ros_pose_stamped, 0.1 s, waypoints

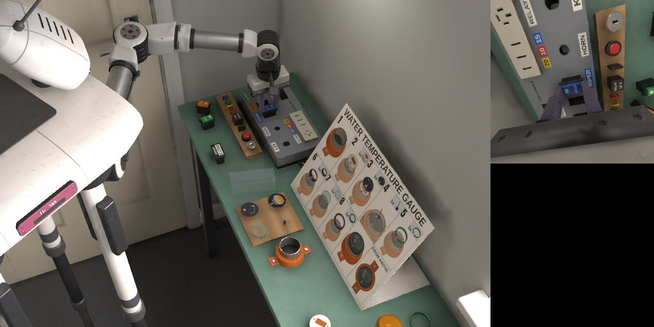R 789 -67 82, 0 -1 -100, -88 48 0, 33. Base. Camera -347 -982 1514, 49 44 -76, 64 -77 -3
pose: {position: {x: 0.7890, y: -0.0667, z: 0.0822}, orientation: {x: 0.509, y: -0.861, z: 0.004, w: 0.001}}
gripper: {position: 0.0326}
base: {forward: 0.0000, left: 0.0000, turn_left: 0.000}

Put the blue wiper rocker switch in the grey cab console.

pose: {position: {x: 0.7890, y: -0.0668, z: 0.0792}, orientation: {x: 0.505, y: -0.863, z: 0.000, w: 0.002}}
gripper: {position: 0.0226}
base: {forward: 0.0003, left: -0.0002, turn_left: 0.000}
